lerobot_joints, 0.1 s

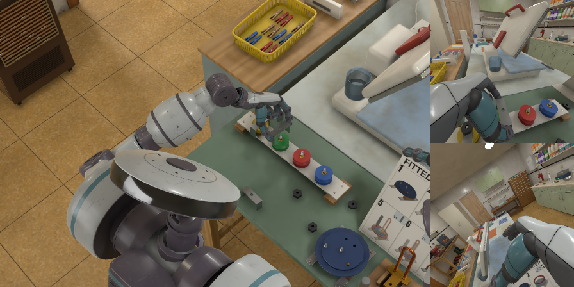R joints 58 75 -7 131 -110 62 -77, 619 -284 1386, 43 77 -47, 87 -50 -2, 119, tips 21 -14 152, 30 130 154, 6 130 155. L joints 36 40 -13 107 61 -65 27, 695 233 922, -5 -54 -84, -100 9 -1, 45, tips 22 -13 153, 21 -101 154, 9 -56 78. Torso joints 505. Camera -258 -520 2547, 39 44 -81, 68 -73 -6
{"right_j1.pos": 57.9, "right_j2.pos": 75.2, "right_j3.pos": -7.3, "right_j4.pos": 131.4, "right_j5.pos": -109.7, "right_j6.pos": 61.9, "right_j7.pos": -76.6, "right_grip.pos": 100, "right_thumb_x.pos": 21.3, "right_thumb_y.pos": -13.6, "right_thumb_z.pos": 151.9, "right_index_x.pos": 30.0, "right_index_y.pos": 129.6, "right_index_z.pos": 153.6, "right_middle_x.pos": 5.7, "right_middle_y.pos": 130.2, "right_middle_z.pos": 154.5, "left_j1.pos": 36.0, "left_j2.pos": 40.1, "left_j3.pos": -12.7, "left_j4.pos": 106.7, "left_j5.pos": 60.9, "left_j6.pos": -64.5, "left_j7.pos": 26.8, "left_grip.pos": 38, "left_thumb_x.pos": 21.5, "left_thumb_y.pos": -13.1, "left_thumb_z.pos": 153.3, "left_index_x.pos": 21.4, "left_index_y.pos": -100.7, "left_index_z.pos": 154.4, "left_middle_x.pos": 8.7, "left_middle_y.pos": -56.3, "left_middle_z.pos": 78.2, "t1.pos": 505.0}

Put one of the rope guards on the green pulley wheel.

{"right_j1.pos": 57.7, "right_j2.pos": 75.2, "right_j3.pos": -7.2, "right_j4.pos": 131.4, "right_j5.pos": -109.7, "right_j6.pos": 61.7, "right_j7.pos": -76.6, "right_grip.pos": 100, "right_thumb_x.pos": 21.2, "right_thumb_y.pos": -13.5, "right_thumb_z.pos": 151.9, "right_index_x.pos": 30.0, "right_index_y.pos": 129.5, "right_index_z.pos": 153.6, "right_middle_x.pos": 5.7, "right_middle_y.pos": 130.2, "right_middle_z.pos": 154.5, "left_j1.pos": 34.7, "left_j2.pos": 38.9, "left_j3.pos": -13.0, "left_j4.pos": 105.8, "left_j5.pos": 58.1, "left_j6.pos": -62.3, "left_j7.pos": 27.5, "left_grip.pos": 25, "left_thumb_x.pos": 22.2, "left_thumb_y.pos": -32.5, "left_thumb_z.pos": 151.4, "left_index_x.pos": 23.4, "left_index_y.pos": -81.8, "left_index_z.pos": 152.4, "left_middle_x.pos": 8.7, "left_middle_y.pos": -56.3, "left_middle_z.pos": 78.1, "t1.pos": 505.0}
